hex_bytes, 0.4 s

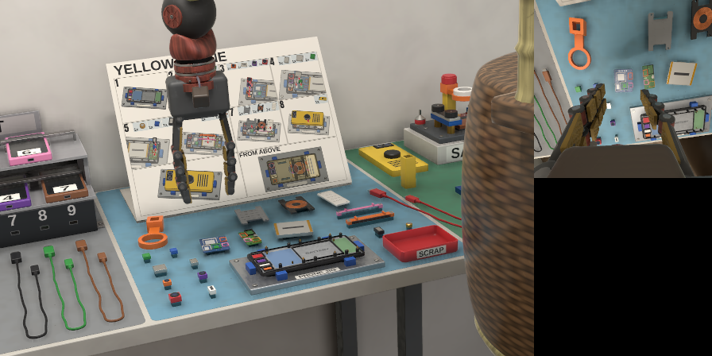R -129 472 1338, 1 100 1, 98 -1 19, 58. Base. Camera 1386, -2 33 94, 100 7 0

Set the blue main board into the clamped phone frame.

8047FBA95800800800900800800800
